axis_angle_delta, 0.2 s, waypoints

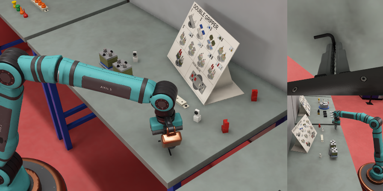R 586 -557 30, 0 0 -100, 91 -41 0, 5. Base. Camera -32 -1460 1119, 40 68 -62, 82 -56 -8

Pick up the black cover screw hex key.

position: 0.9 3.0 10.0; rotation: 0.07 -0.85 0.52 17.0; gripper: 0.0
base: -0.1 0.1 0.0
